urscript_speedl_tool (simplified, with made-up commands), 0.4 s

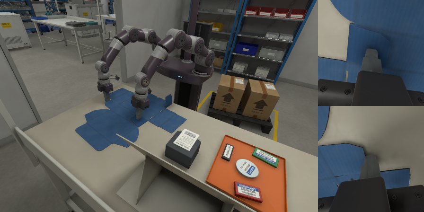R -320 575 906, 0 100 -1, -78 0 63, 0. L -91 569 723, -10 99 -10, -78 -1 62, 0. Base. Camera 592, 2 56 83, 100 -4 0

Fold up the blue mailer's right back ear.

right: speedl(in_tool([-0.005, -0.017, -0.061, 0.44, 0.24, 0.04]), a=5)
right: rq_move(255)
left: speedl(in_tool([0.000, 0.000, 0.000, 0.00, 0.00, 0.00]), a=5)
left: rq_move(255)
set_base([0.000, 0.000, 0.000])
